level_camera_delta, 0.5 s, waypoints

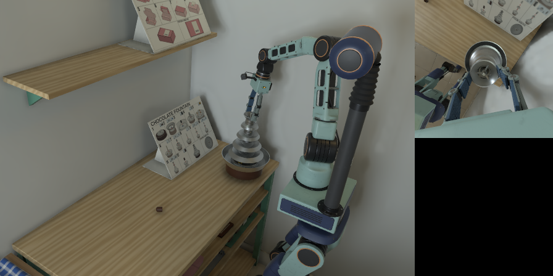R 258 788 1631, -15 99 -3, -21 0 98, 71. Base. Camera 1897, 3 50 87, 100 -6 0

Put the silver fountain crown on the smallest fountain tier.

R500500500501500499524 B500500500
